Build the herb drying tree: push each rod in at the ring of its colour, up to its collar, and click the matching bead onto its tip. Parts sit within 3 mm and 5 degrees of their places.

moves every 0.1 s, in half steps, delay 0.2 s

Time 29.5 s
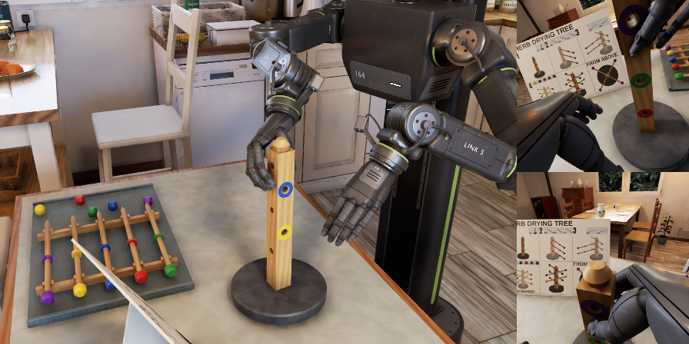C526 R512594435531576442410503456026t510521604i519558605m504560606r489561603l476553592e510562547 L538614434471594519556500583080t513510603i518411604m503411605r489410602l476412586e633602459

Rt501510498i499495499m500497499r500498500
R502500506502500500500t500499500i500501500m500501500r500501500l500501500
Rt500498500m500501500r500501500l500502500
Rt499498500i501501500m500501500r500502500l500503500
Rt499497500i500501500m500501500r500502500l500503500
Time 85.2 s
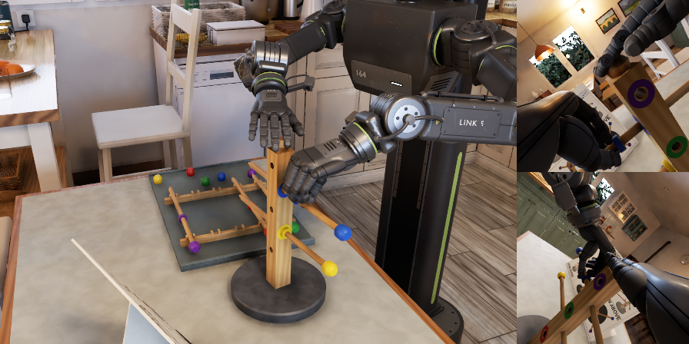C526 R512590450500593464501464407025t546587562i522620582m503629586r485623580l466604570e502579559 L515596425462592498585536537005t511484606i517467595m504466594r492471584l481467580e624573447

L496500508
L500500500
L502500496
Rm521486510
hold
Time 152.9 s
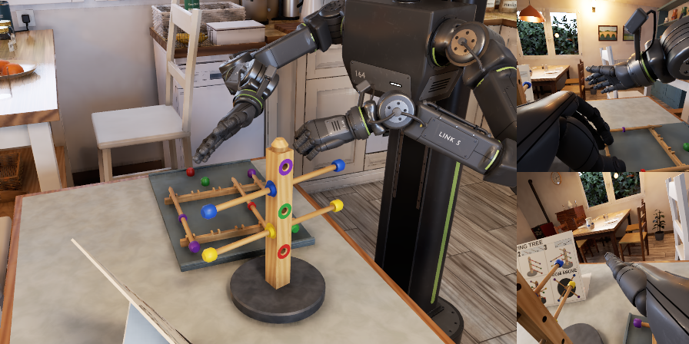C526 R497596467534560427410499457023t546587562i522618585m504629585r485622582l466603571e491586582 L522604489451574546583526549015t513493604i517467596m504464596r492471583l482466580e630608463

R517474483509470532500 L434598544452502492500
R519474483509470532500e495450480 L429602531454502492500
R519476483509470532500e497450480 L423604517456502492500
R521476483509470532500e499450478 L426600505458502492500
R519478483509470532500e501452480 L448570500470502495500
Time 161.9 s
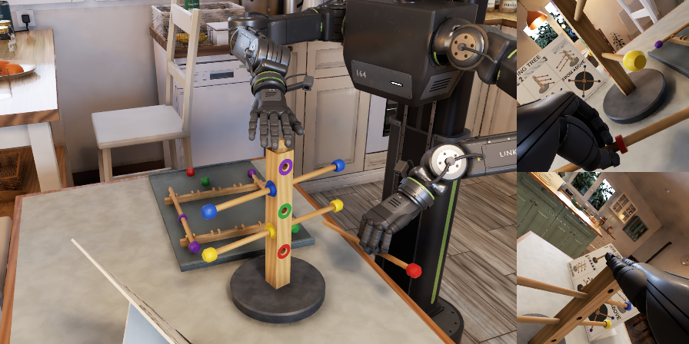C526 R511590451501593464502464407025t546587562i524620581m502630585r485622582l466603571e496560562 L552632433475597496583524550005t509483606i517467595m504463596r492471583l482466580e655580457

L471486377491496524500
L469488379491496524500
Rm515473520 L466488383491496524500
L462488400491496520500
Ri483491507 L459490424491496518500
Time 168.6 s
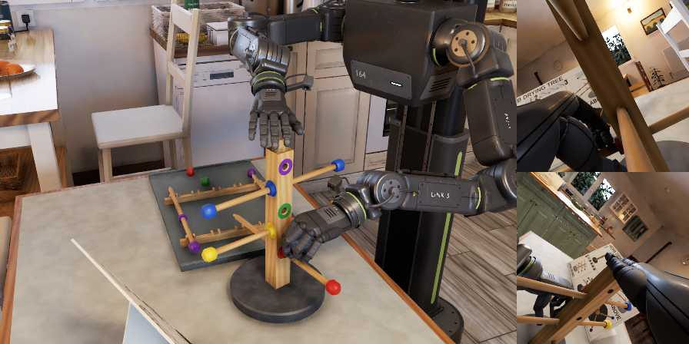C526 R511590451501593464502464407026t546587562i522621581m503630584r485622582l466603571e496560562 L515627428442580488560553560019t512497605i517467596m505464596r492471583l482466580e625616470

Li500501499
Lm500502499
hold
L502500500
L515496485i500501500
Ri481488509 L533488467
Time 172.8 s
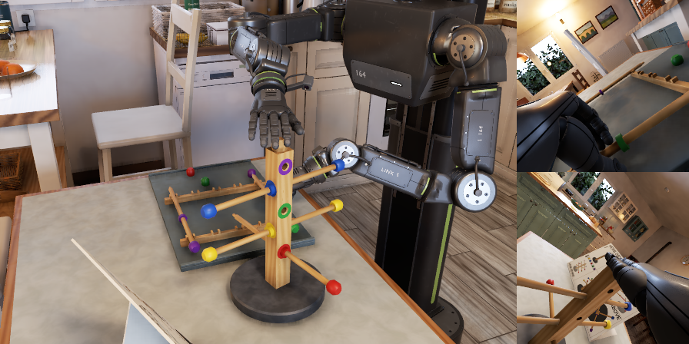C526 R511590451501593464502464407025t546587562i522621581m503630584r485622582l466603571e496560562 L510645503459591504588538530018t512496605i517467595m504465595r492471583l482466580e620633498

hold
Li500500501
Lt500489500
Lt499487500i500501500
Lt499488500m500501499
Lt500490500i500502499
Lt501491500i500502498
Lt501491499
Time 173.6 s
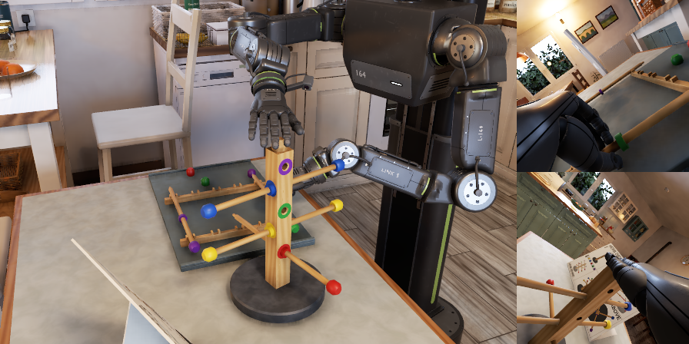C526 R511590451501593464502464407025t546587562i522621581m503630584r485622582l466603571e496560562 L510645503459591504588538530006t511485605i517466596m504465595r492471583l482466580e620633498

Lt501490499i500501499
Lt501489498i500501498
Lt501489499i500502498
Li500503498
Lt501489498
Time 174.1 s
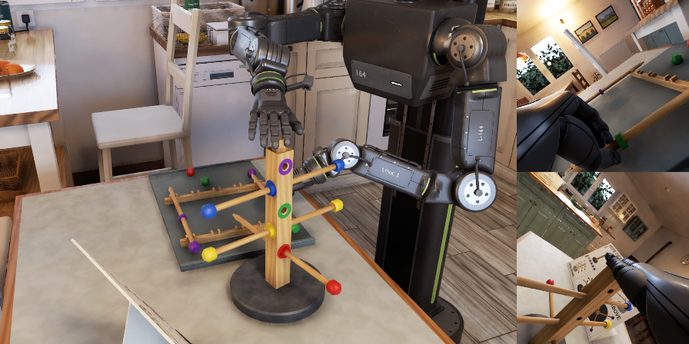C526 R511590451501593464502464407025t546587562i522621581m503630584r485622582l466603571e496560562 L510645503460591504588538530004t512482605i517466596m504464595r492471583l482466580e620633498

hold
hold
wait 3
Rm521473519 L500502500
hold
hold
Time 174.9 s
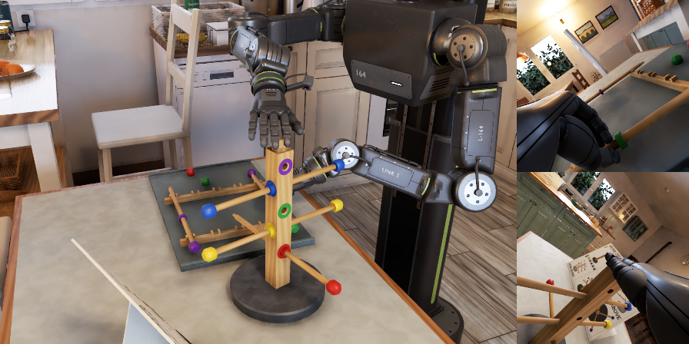C526 R511590451501593464502464407025t546587562i522621581m503630584r485622582l466603571e496560562 L510645503459591504588538530004t512481605i517465596m504464595r492471583l482466580e620633498

Ri482486510 L500488500
L500472498t501492499i500502500
L504446496500502498500t502490499
L514430493502504496500i500502499
Rm521472519 L543434476506512492500t502489498i500503498e517472433
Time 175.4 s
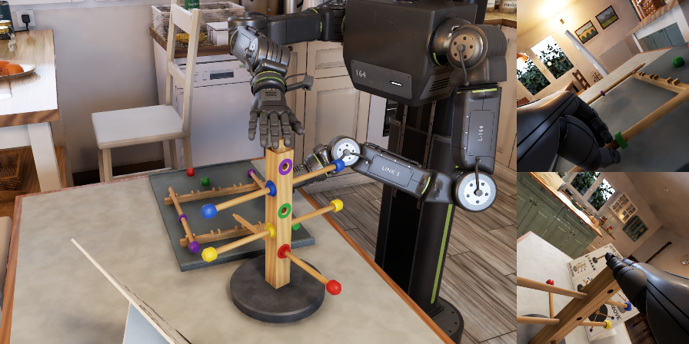C526 R511590451501593464502464407025t546587562i522620581m503630584r485622582l466603571e496560562 L511641503460591504588537530004t512481606i517465597m504464596r492471583l482466580e619632497

L576450457511520486500t501487497
L600464444515528483500t501486497
Rm521472519 L610472440517532481500
L612474438517532479500
Rm521472519 L612476438517532479500
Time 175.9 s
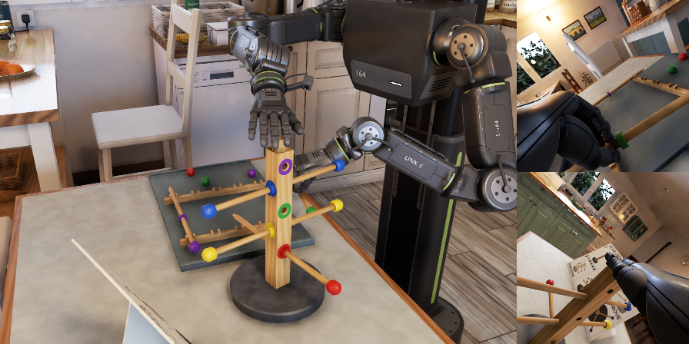C526 R511590451501593464502464407025t546587562i522620581m503629585r485622582l466603571e496560562 L527630494470594516594527519004t512481606i518465597m504463596r492471583l482466580e631622479

L612476438517532479500
L613476436519532479500e598374444
Rm521471519 L609474430517528481500e588378461
L603472424517526483500e573388475
L593472415513520484500e557402484
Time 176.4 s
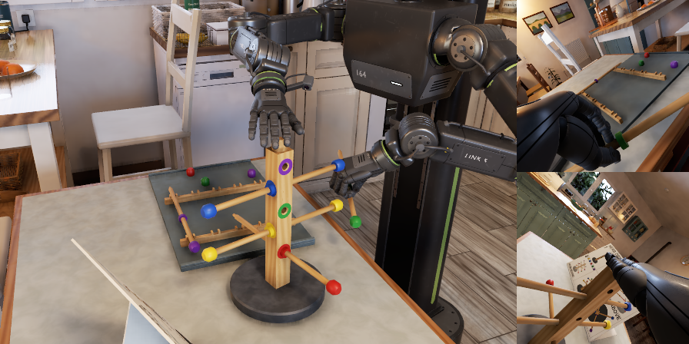C526 R511590451501593464502464407025t546587562i522620582m503629585r485622582l466603571e496560562 L552625481490594533599511499004t512481606i518465597m504463596r492471583l482466580e653596463

L582470405511516486500e540430494
L566470394506508490500
L548470384502500494500
L527472377498488498500
L505472374492480504500
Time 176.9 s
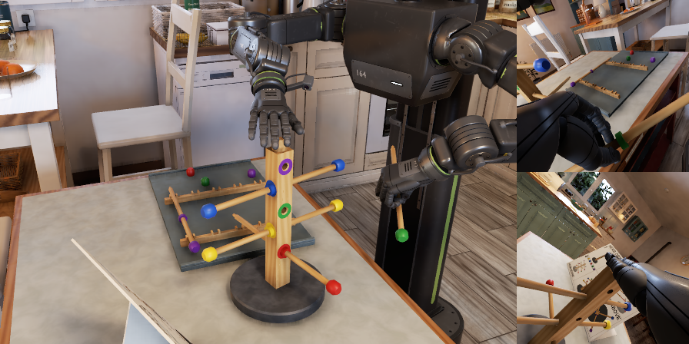C526 R511590451501593464502464407025t546587562i522620582m503629585r485622582l466603571e496560562 L570618460501592540599503489004t512481606i518465597m504463596r492471583l482466580e662582462

Ri482487509 L483474373488472508500
L467478377486466511500
L454480382483462513500
L446482388481460513500
Rm521472518 L440484394479460515500
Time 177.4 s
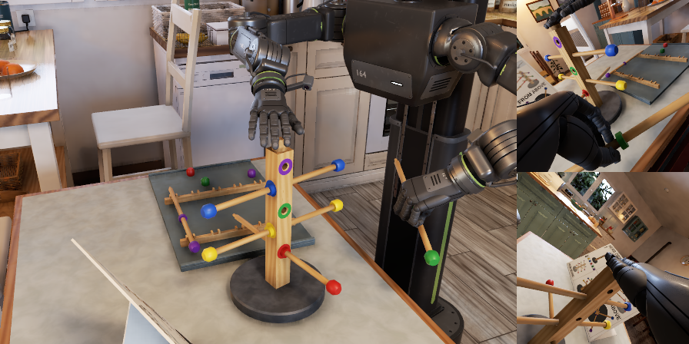C526 R511590451501593464502464407025t546587562i522620582m503629585r485622582l466603571e496560562 L567613433489594532599509509004t512481606i518465597m504463596r492471583l482466580e657581458

L438484398479458515500
Ri482488509 L438486400481458517500
L438486400481458517500
L438486400479458517500
Rm521473518 L436486403479458515500
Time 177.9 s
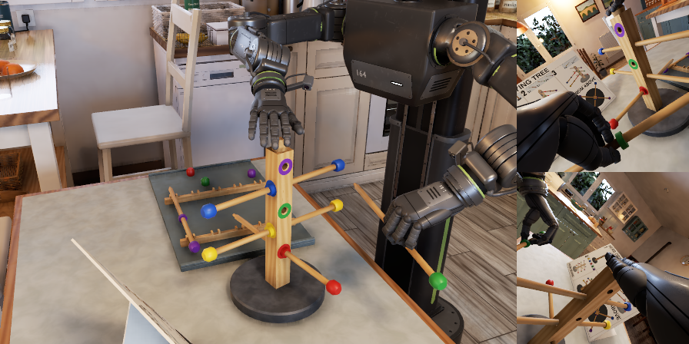C526 R511590451501593464502464407025t546587562i522620582m503628586r485622582l466603571e496560562 L553610410471595514591523535004t512481606i518465597m504463596r492471583l482466580e645587455

L435488419481462515500
L436488444483468513500
Rm521473518 L453492468
Ri482488508 L474496487494488504500
L492500496
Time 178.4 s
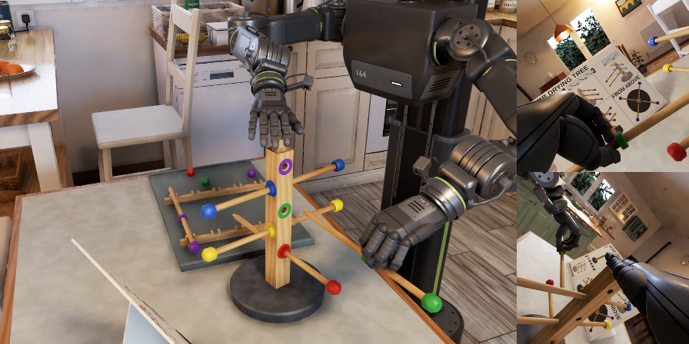C526 R511590451501593464502464407025t546587562i522621581m503629585r485622582l466603571e496560562 L540607394461592494577536553004t512481606i518465597m504463596r492471583l482466580e632591453

hold
hold
L492502510500496502500
L485504519502494502500
L481504527
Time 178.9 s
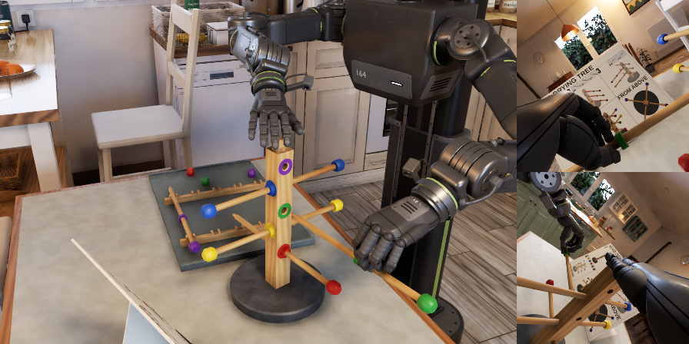C526 R511590451501593464502464407025t546587562i522620581m503629585r485622582l466603571e496560562 L539607393460591492575537554004t512481606i518465597m504463596r492471583l482466580e631591453

L481504527502496500500
Rm521472518 L481502527
L479500527
L479500527
Rm521473518 L481500525
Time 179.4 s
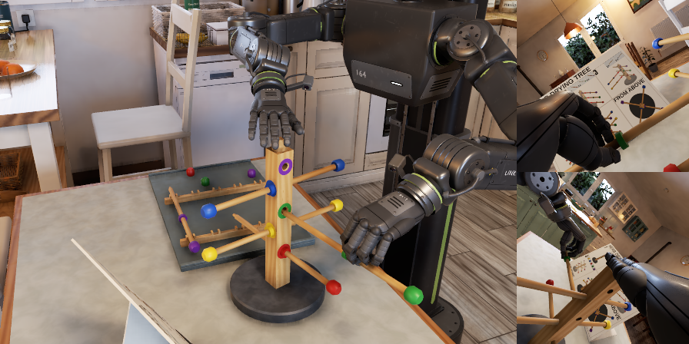C526 R511590451501593464502464407025t546587562i522620581m503628586r485622582l466603571e496560562 L535607399460591492573537557004t512481606i518465597m504463596r492471583l482466580e631593454

L485500521
Ri482489508 L485500519t506491499
Rm521474518 Lt508489499
Rm521473518 Lt510489498
Ri483489508 Lt509487497
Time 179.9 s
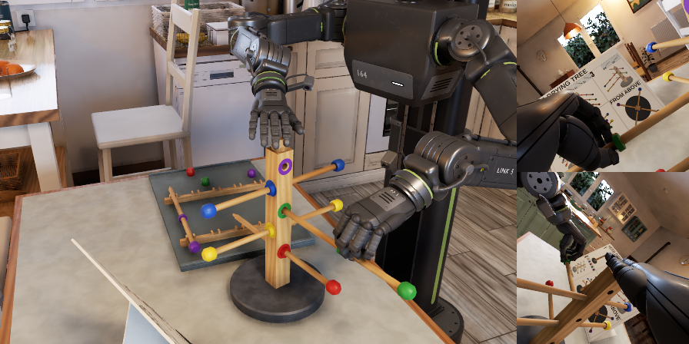C526 R511590451501593463502463407025t546587562i522620581m504629585r485622582l466603571e496560563 L533607402460591492573537557004t511481606i517465597m504464596r492471583l482466580e630594454

Lt507486497i499502499
Rm520472519 L485500519t504486497
L464498549
L443498580t497491498
Ri484489508 L430498597t497489498
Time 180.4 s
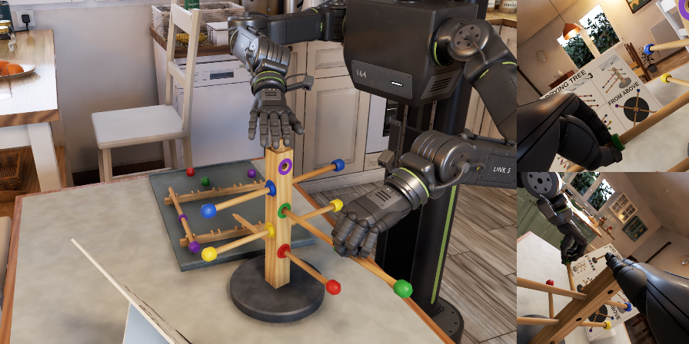C526 R511590451500593463502463407025t546587562i522620581m504629585r485622582l466603571e496560563 L531607404460591492573537557004t513481606i516465597m504463596r492471583l482466580e630595455

L426498603t496489498i500502499m500502498
Rm519472519 L424498603498502500500
Ri484490508 L432498593t499488498
L447500574t501488497m500503498
L464500549500500500500
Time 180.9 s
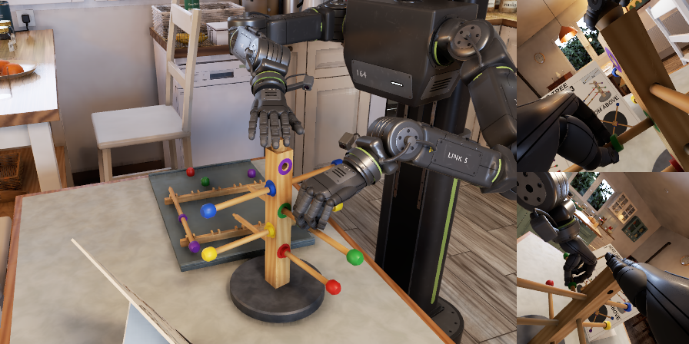C526 R511590451501593463502463407025t546587562i522620582m504629585r485622582l466603571e496560563 L517607424460591491574537556004t510479605i516464598m504462597r492471583l482466580e620601458

Ri484491507 L479500527
L492500510
Ri485491507 L500500500e506494494
L502500496
Rm518472519 L502500496
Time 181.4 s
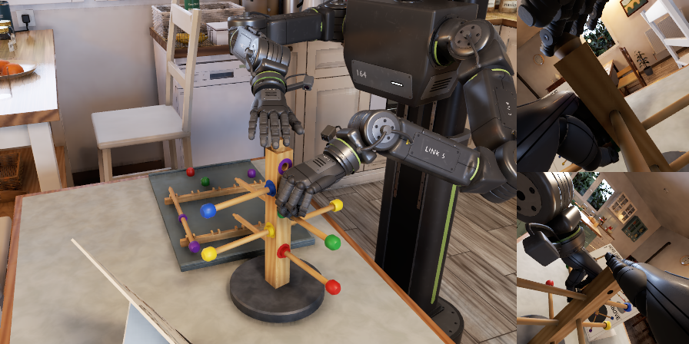C526 R511590451501593463502463407025t546587562i522621581m504629585r485622582l466603571e496560563 L514607429460591491574537556004t510479605i516464598m504462597r492471583l482466580e617603459

Lt503493499i500502499
Lt504491499
Lt504492499m500502498
hold
Rm517473519 L500500500t502490499
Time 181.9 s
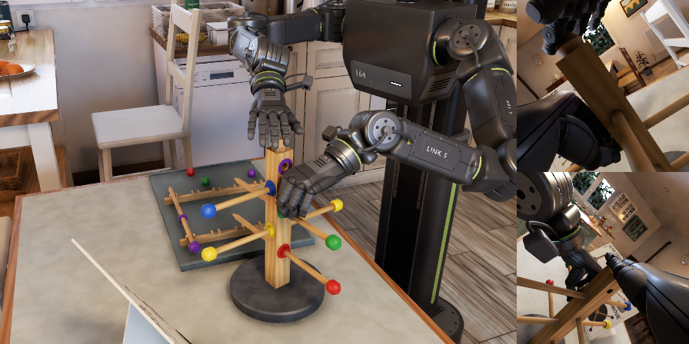C526 R511590451501593464502464407025t546587562i523621581m505629585r485622582l466603571e496560562 L514607429460591491574537556004t513480606i516464597m504462596r492471583l482466580e618602458

Lt501489498
Ri483490507 L502500498
hold
Rm516473519
Ri483489508
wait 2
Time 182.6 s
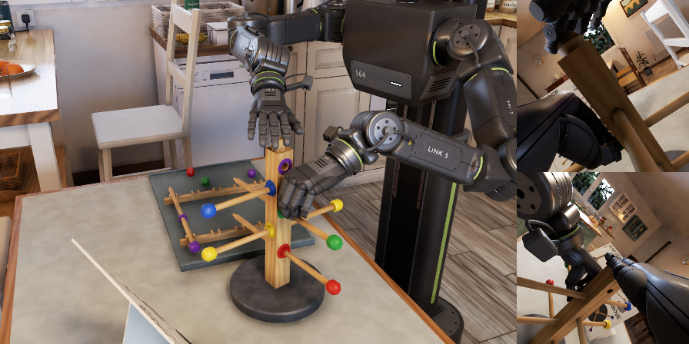C526 R511590451501593464502464407025t546587562i523620581m505629585r485622582l466603571e496560562 L514607428460591492574537556004t514480606i516464598m503462596r492471583l482466580e618602458

Lt498509500i501505497m501503499
Ri482489508m516473519 Lt499512500m501503500
Lt500512500
Lt500512499i501505496m500502499
Rm515473519 Lt499510499m500501499
Lt499506499m500501498
Lm500500499
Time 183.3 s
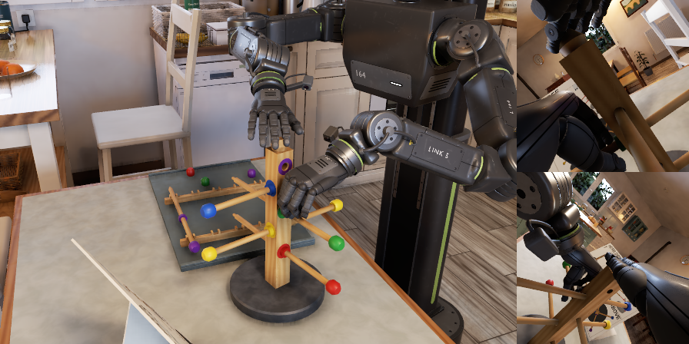C526 R511590451501593464502464407025t546587562i523620581m504629585r485622582l466603571e496560562 L514607428460591491574537556016t513494606i517466596m504464596r492471583l482466580e618602458

hold
Li500504498m500499501
Rm515474518
Ri482489508 Lt500499500i500503498
hold
Rm515474518
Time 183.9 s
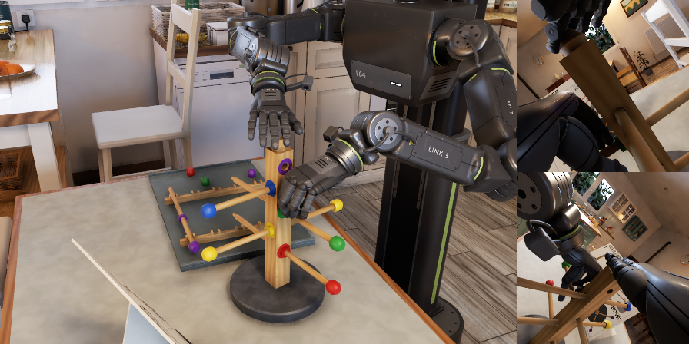C526 R511590451501593464502464407025t546587562i523620581m504628586r485622582l466603571e496560562 L514607428460591491574537556020t512498605i517467596m504464596r492471583l482466580e618602458

L502498502
L524478493
Rm515476518 L548460488502500500500
Ri481489509 L576468509508500502500i500501499
L588494543514502507500t500499500i500498501
Rm515475519 L593522574520502509500i500498502
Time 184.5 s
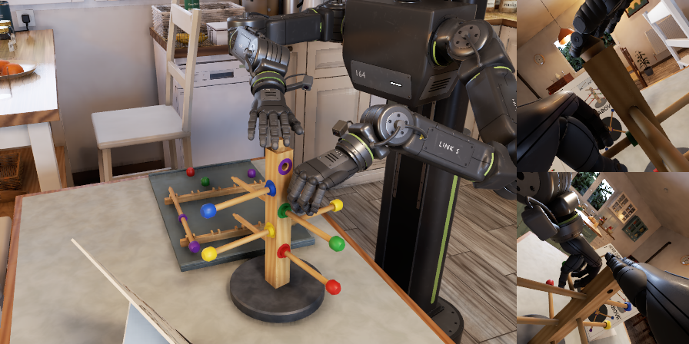C526 R511590451501593464502464407025t546587562i523621581m504629585r485622582l466603571e496560562 L521602427460591493573537557018t512497605i517469594m504464596r492471583l482466580e625599456

Ri482486510m515475519 L595534588522504509500i500498502
Ri483486510 L593538594522504509500
L590538596522504509500t500499500
Ri483489508 L590540598522504509500
L588542597522504509500
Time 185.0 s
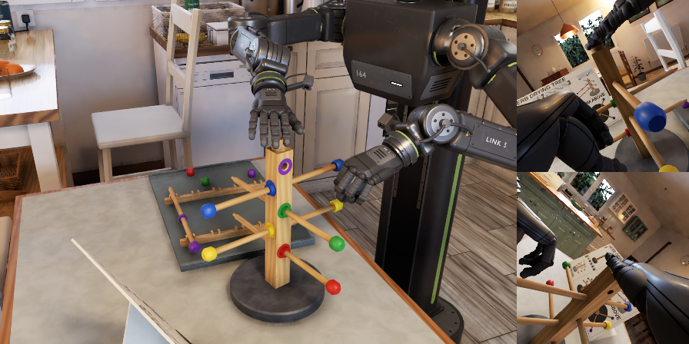C526 R511590451501593463502463407025t546587562i522620582m504630585r485622582l466603571e496560562 L542608445453588506572534561018t513497605i517467596m504464596r492471583l482466580e652597463

L574544597522504509500
Ri484489508 L554546596522504509500
L518552599516506507500
Rm514474519 L482556599512510504500
L444554594504512502500
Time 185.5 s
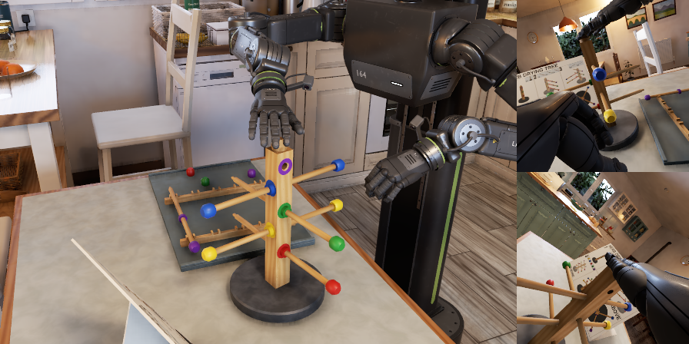C526 R511590451501593464502464407025t546587562i522621581m504630584r485622582l466603571e496560562 L556617467447582521571530564018t513496605i517467596m504464596r492471583l482466580e669601481

L417546581498512500500
L396538558492512500500e389588512
Ri485489508 L382530538488512498500
L371526523486512495500
Rm514476518 L365522519484512495500
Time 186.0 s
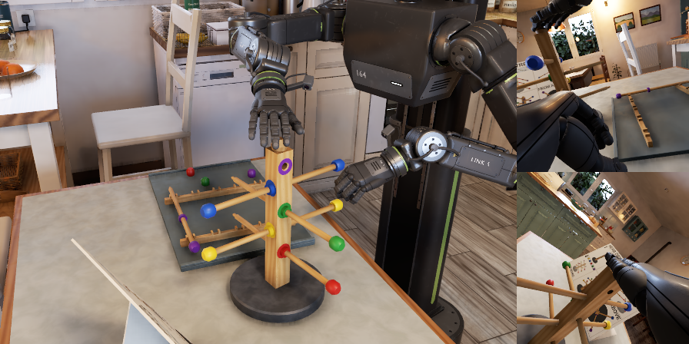C526 R511590451500593464502464407025t546587562i522620581m504629585r485622582l466603571e496560562 L539627483449582524576531557018t513496605i517467596m504464596r492471583l482466580e652619486

L361520515484510495500
L359518513484510495500
L360516509484510495500
Rm515477518 L360516505484510495500
L360514503482508497500
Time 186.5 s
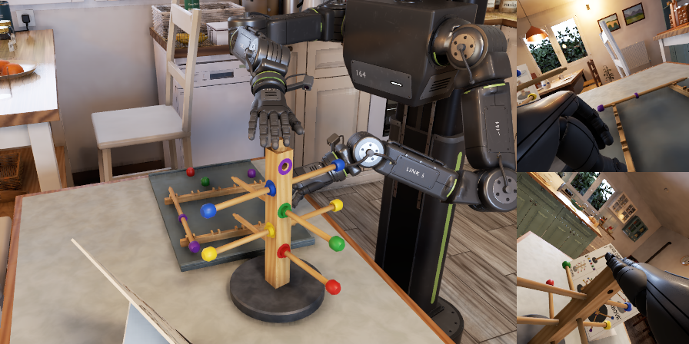C526 R511590451501593464502464407025t546587562i522620581m503629585r485622582l466603571e496560562 L510632486454587518582534547018t513496605i517467596m504464596r492471583l482466580e620627485

Ri485489508 L360514501482508497500
L360512501482508495500
Ri486489509 L360512499482508495500e370444495
L360512497482508495500e370430499
Ri486488510 L368510493482506495500e378426509
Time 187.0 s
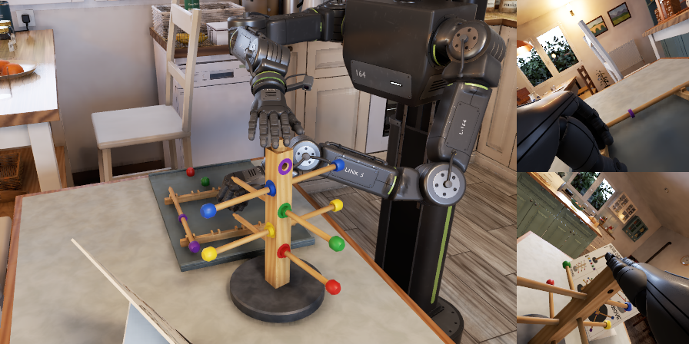C526 R511590451501593464502464407026t546587562i522621581m504630584r485622582l466603571e496560562 L479636486458590510586536536018t513496605i517467596m504464596r492471583l482466580e591621486

Ri486489510 L408506495488504498500
L454502496
Ri485488510m514475520
Rm514474520
hold
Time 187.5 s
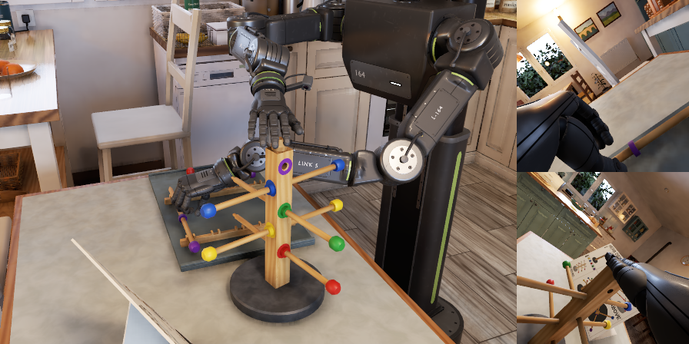C526 R511590451501593464502464407026t546587562i522621581m504630584r485622582l466603571e496560562 L462637485460591504588537530018t513496605i517467596m504464596r492471583l482466580e575611488

hold
Ri485489509m514474519
L498502500
hold
Ri486489508 L498502500
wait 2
L490516500
L482530501
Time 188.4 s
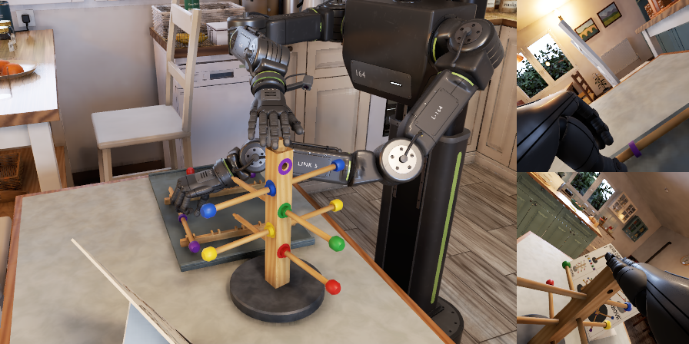C526 R511590451501593464502464407025t546587562i522620581m504629585r485622582l466603571e496560562 L462637485460591504588537531018t513496605i517467596m504464596r492471583l482466580e575611488

L480538503
Ri485489509m515476518 L486534503
L494524502
L500516502
hold
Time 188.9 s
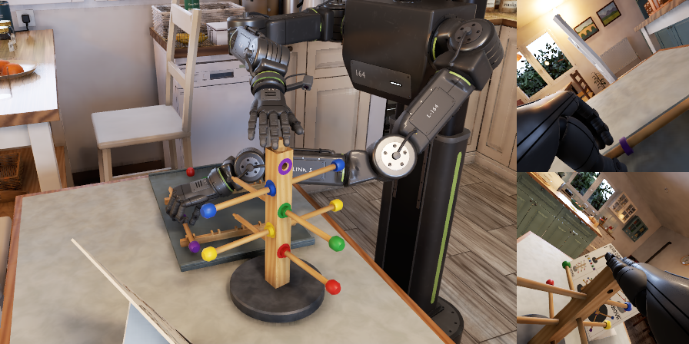C526 R511590451501593464502464407025t546587562i522621581m504629585r485622582l466603571e496560562 L458644485460591504588537531018t513496605i517467596m504464596r492471583l482466580e572610491

hold
hold
Li500500499
hold
Lt498488500i500499499
Li500499500
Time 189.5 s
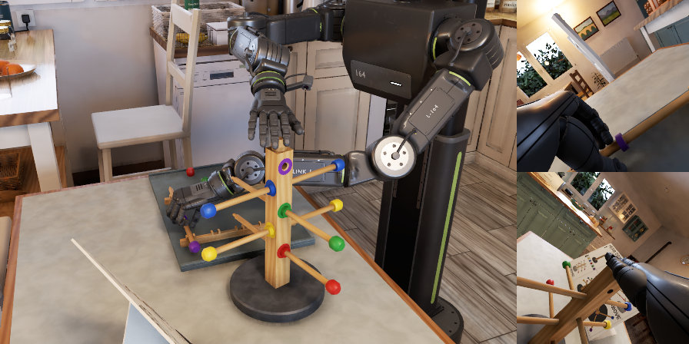C526 R511590451501593464502464407025t546587562i522621581m504629585r485622582l466603571e496560562 L459645485460591504588537531018t513496605i517467595m504464596r492471583l482466580e572611491

Lt499489500i500499501
Ri486488510 Lt501491500i500501501
Lt501492500
Lt501492500
Lt501492500i500502499
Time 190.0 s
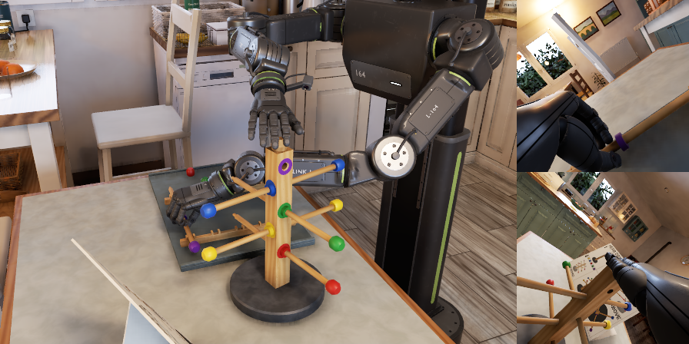C526 R511590451501593464502464407025t546587562i522621581m504629585r485622582l466603571e496560562 L459645485460591504588537531006t511484605i517466596m504464596r492471583l482466580e572611491

Lt501491499i500502498
Lt502490499i500503498
Lt502488499
Lt502487498i500503498
hold
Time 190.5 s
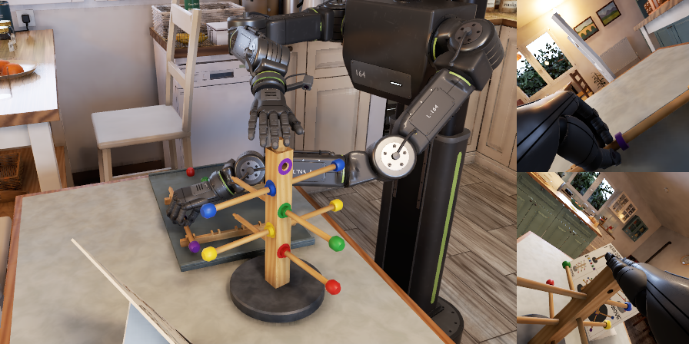C526 R511590451501593464502464407025t546587562i522621581m504629585r485622582l466603571e496560562 L459645485460591504588537531005t511482606i517466596m504464596r492471583l482466580e572611491

hold
L498488500
L500472502
L506446504
L520432509504500498500
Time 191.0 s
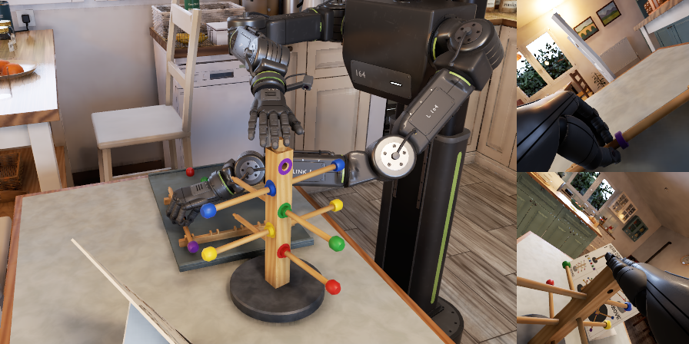C526 R511590451501593464502464407025t546587562i523621581m504629585r485622582l466603571e496560562 L459644485460591504588537531004t512481606i517465597m504463596r492471583l482466580e572610491

L553438522514498497500
L587458537522496495500e567536473
L610478548528496493500e585540463
Ri485488510 L620488553530496491500e591536465
L624494555530496491500e593536476
